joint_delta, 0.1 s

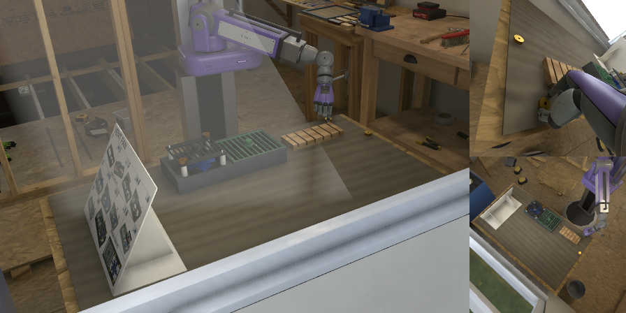R joints -48 74 58 -39 -68 87, 501 354 24, 0 0 -100, 90 -43 0, 5, tips 15 29 121, 16 64 122, 6 34 82, -8 31 74, -17 31 65. Torso joints 691. Base. Camera 2174 -436 870, -85 20 -48, 27 96 -7

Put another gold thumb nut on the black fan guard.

R500500500500500500495t501513496i502487497m501498497r500499497l501499496 B500500500
